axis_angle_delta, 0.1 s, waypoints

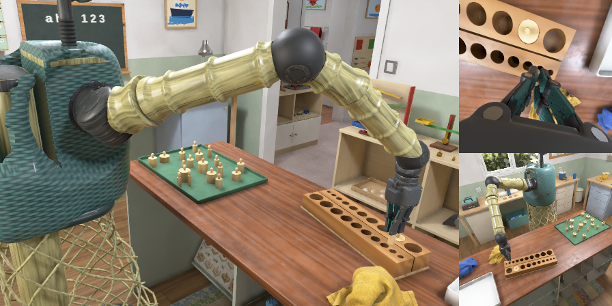R 706 -727 139, -1 1 -100, -21 -98 -1, 6. Base. Camera -284 -1191 727, 57 74 -36, 80 -60 3

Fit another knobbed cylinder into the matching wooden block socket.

position: 0.1 -1.2 -0.6; rotation: -0.96 0.23 -0.14 0.8; gripper: 0.0
base: 0.0 0.0 -0.1
